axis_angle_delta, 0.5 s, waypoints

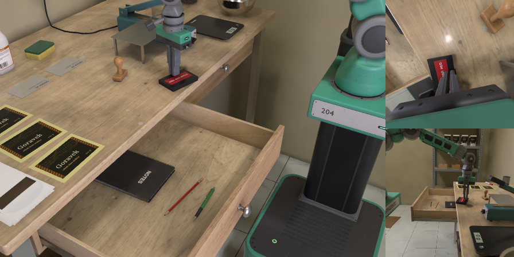R 216 -546 187, 0 0 -100, -23 -97 0, 6. Camera 1198 92 829, -69 -40 -60, -50 86 1

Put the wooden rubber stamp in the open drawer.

position: 2.8 -4.9 5.9; rotation: -0.33 -0.35 -0.88 27.3; gripper: 6.0
